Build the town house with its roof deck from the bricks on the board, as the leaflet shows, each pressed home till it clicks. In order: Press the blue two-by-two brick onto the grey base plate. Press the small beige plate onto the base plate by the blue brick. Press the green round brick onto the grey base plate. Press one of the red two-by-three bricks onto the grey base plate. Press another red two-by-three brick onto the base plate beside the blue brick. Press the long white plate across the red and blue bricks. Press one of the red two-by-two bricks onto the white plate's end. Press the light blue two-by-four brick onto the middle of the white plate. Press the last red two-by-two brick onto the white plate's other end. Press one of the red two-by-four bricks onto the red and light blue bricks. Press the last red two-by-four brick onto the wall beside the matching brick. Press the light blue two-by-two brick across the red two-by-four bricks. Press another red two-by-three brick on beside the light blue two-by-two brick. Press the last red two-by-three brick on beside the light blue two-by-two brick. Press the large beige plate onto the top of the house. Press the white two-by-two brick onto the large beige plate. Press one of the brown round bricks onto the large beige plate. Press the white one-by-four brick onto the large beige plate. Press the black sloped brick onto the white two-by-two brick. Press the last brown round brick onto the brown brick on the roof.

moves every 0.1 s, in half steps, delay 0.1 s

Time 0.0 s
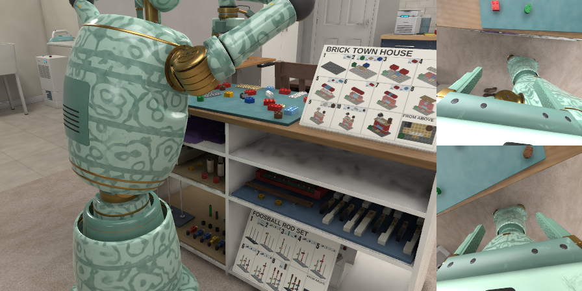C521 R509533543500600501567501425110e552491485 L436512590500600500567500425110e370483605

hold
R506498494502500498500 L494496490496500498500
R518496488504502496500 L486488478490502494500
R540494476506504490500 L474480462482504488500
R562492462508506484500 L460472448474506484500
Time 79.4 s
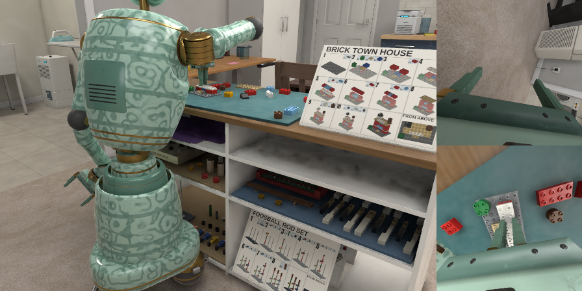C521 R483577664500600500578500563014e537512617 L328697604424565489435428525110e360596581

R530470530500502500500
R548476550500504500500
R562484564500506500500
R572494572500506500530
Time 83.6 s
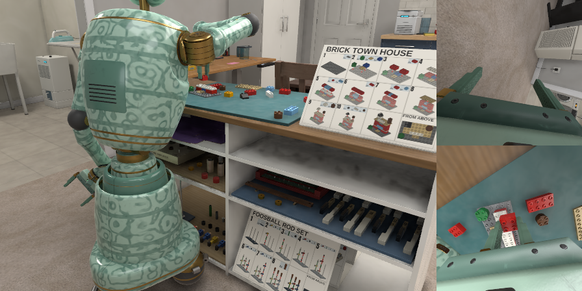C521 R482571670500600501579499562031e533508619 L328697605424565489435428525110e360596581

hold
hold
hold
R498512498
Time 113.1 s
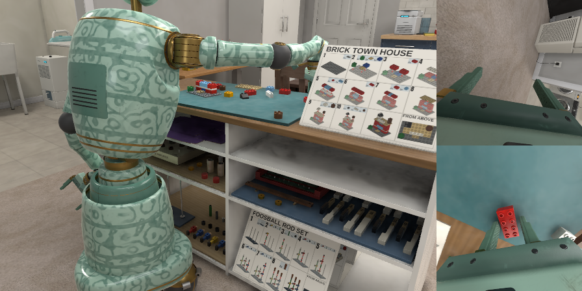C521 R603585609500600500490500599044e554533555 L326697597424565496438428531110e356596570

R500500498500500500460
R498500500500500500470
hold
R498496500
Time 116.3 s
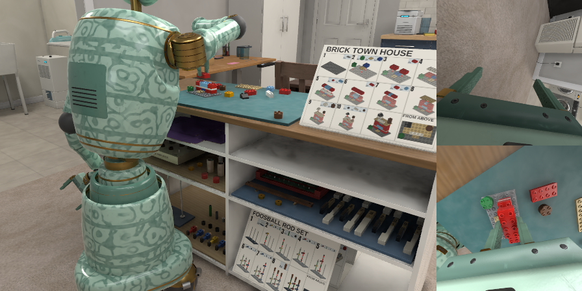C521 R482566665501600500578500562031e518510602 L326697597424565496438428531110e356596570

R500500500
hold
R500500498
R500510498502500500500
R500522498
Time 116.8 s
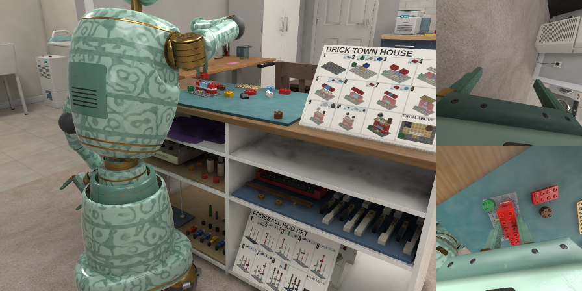C521 R481566665500600500578500562031e517510602 L326697597424565496438428531110e356596570

R500522498502500500500
R498516498
R498506496
R498502496
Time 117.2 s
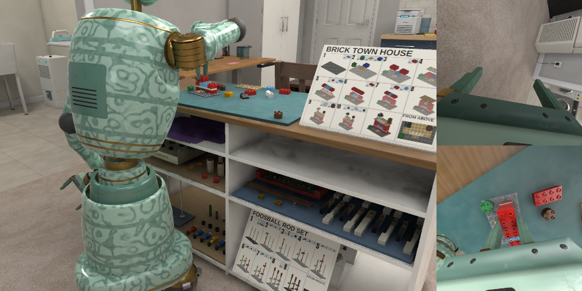C521 R481571665500600501578499562031e518513602 L326697597424565496438428531110e356596570

R498502500
R498502504
R502502504
R506504500
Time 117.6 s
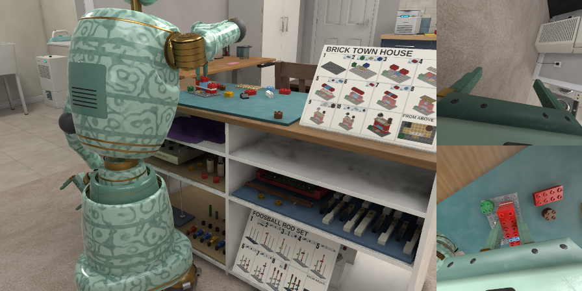C521 R481571665500600501578499562031e518513602 L326697597424565496438428531110e356596570

R504520498
R502534498
R500536498
hold
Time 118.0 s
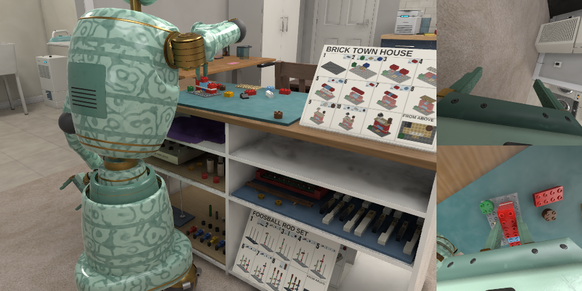C521 R481571665500600502578498562031e519514602 L326697597424565496438428531110e356596570

R500518498
R502504498
R502502498498500500500
hold
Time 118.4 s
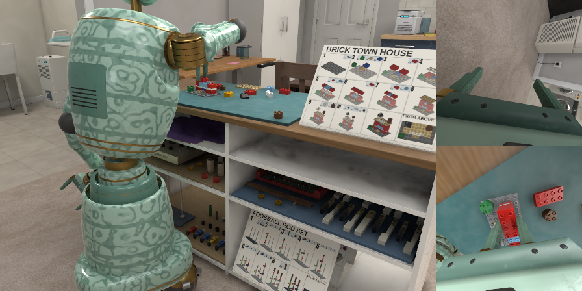C521 R481572665500600502578499562031e519514602 L326697597424565496438428531110e356596570

R500502498
hold
R500502498498500500513
hold
hold
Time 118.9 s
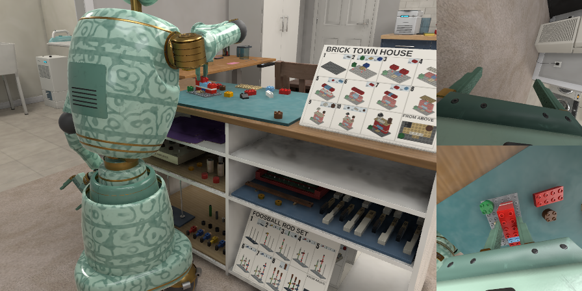C521 R481572665500600502578499562042e519514602 L326697597424565496438428531110e356596570

hold
R500496500
R502484500
R504472498
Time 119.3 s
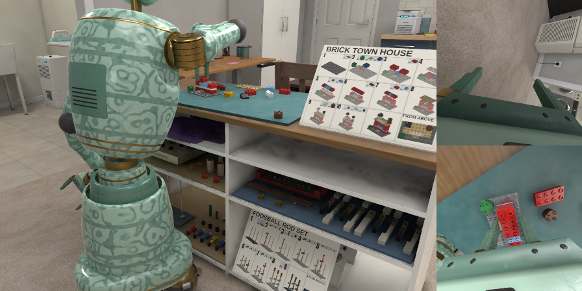C521 R481571665500600501578499562044e519514602 L326697597424565496438428531110e356596570

R512466494500492500500
R522466492500482500500
R534478488500472500500
R538490486500466500500
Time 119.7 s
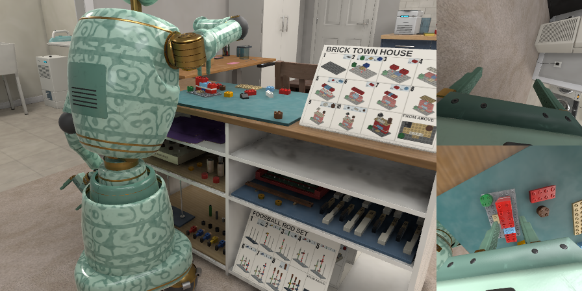C521 R485565664500600502572499569044e520511600 L326697597424565496438428531110e356596570

R542498484498462500500
R542500484498462500495
R542504484498462500500
R542504484500462500500
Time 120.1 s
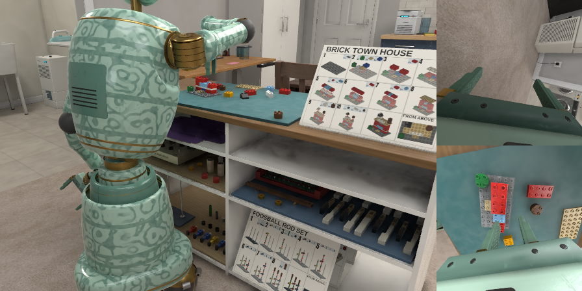C521 R494564661499600501551500586039e526513597 L326697597424565496438428531110e356596570

R540508484500462500500
R540508486500462500500
R540512486498460498500
R540512486500462498500
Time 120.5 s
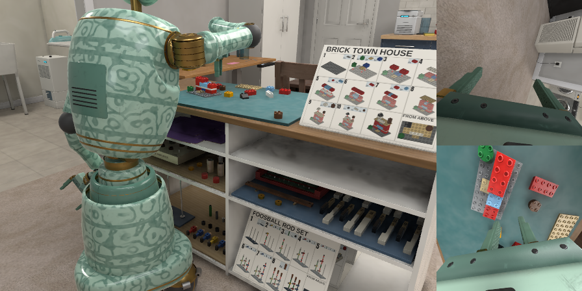C521 R503566658499600501525499597039e532517592 L326697597424565496438428531110e356596570

R538514484500462500500
R540514484500462500500
R540516486498462500500
R538518486498462500500
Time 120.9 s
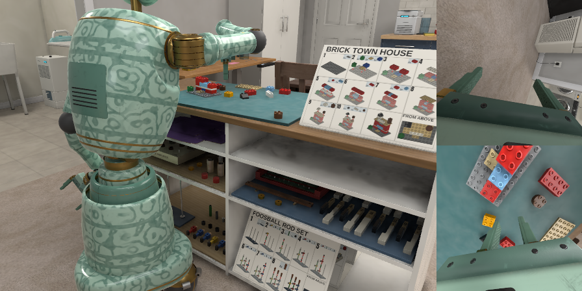C521 R510569656500600501500499600039e537522588 L326697597424565496438428531110e356596570

R536518486500462500500
R536520486500462498500
R532516488500466500500
R526514490500472500500
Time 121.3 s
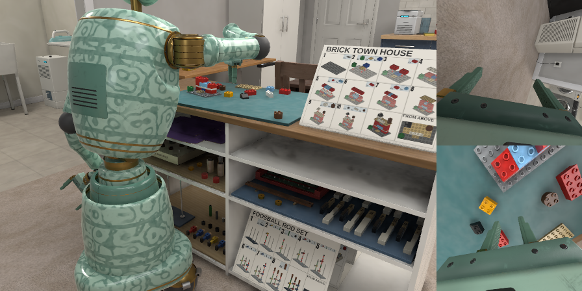C521 R519573653500600500469500595039e540528584 L326697597424565496438428531110e356596570

R514508494500484500500
R504502498
hold
hold
B501499505
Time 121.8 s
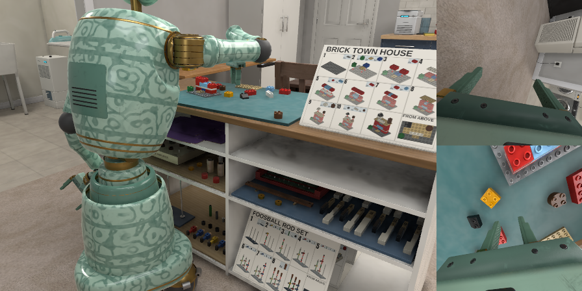C521 R522575652500600500459500591039e541530583 L326697597424565496438428531110e356596570

B504495517
B508490534
B511485549
B514482561
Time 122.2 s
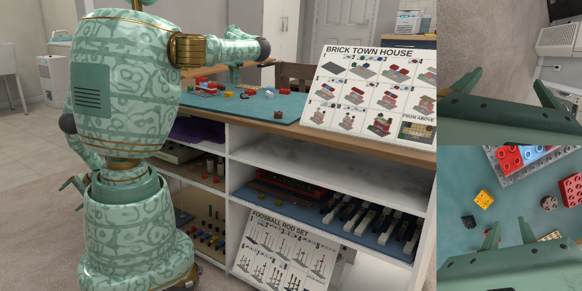C521 R519575658500600500455500589039e541530589 L326697593424565493436428528110e357596568

B515481566
B515481564
B513483557
B510487543
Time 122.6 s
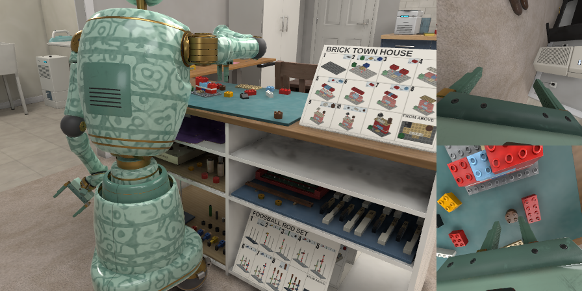C521 R505575677500600500439500580039e540530614 L328697578427565479432428516110e363596559

B506492527
hold
hold
hold
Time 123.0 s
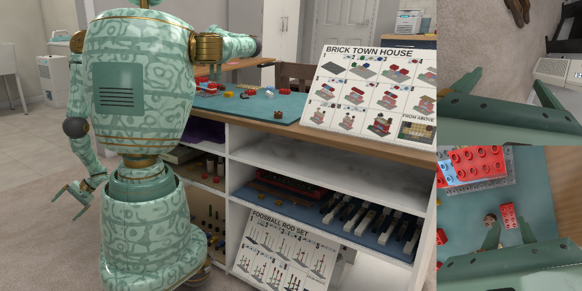C521 R498575686500600500433500574039e538530626 L330697571429565472431428510110e366596555

hold
R502518500
R502536502
R502544502
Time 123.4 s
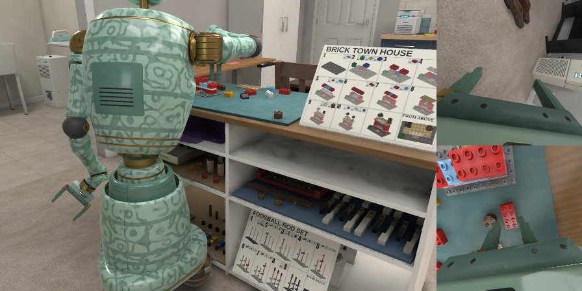C521 R498575686500600500433500574039e538531626 L330697572429565472431428510110e366596555

R500536500
R500522498
R500510498
R500502500
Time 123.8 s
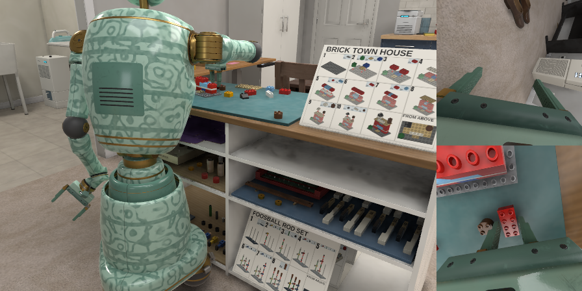C521 R498584686500600500433500574039e538536625 L330697572429565472431428510110e366596555

hold
hold
R500498500500500500462
hold
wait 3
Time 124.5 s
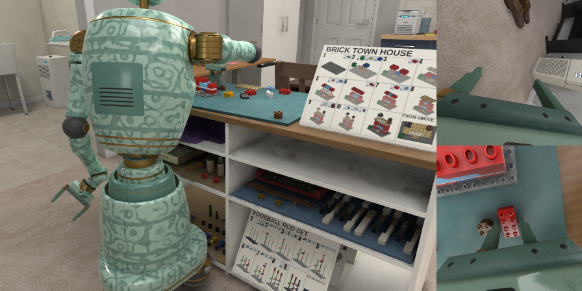C521 R498584686500600500433500574039e537536625 L329697572429565472431428510110e366596555

R500500498
R500498498
R500486498
R500472500
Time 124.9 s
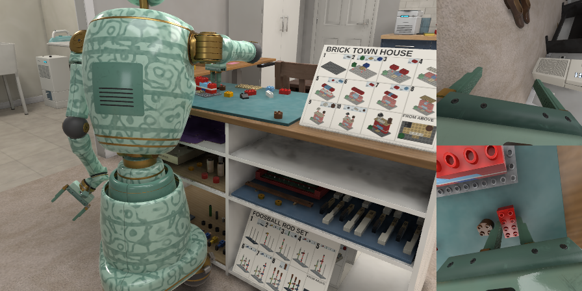C521 R498584686500600500433500574031e538536625 L329697572429565472431428510110e366596555

R498462496500502500500
R498460492500508500500
R498462490500520500500
R498470486500530500500
